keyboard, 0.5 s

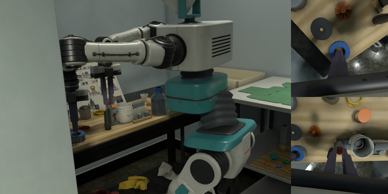R -188 377 1386, 0 100 0, 86 0 51, 17. L -311 439 1226, 0 100 0, 98 0 19, 0. Base. Camera 512, -1 25 97, 100 6 0

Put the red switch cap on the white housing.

R> x17 L> f16
